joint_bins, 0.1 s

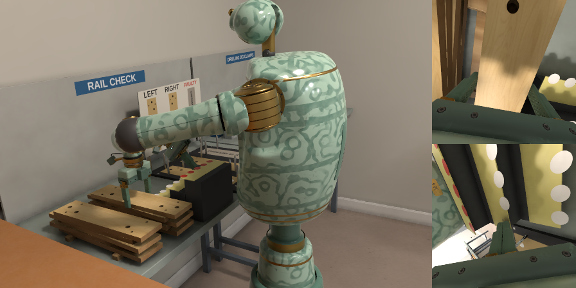R joints 66 37 -79 79 159 -131 20, 367 -193 121, -70 24 -67, 64 -21 -74, 0. L joints 85 14 -103 77 109 -87 74, 491 48 89, 0 0 -100, -30 -95 0, 91. Torso joints 409. Base. Camera -88 1117 623, 25 -92 -29, -97 -25 -6

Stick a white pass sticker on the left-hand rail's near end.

130 132 130 138 121 132 132 0 133 129 129 131 133 124 131 186 128 128 128 128
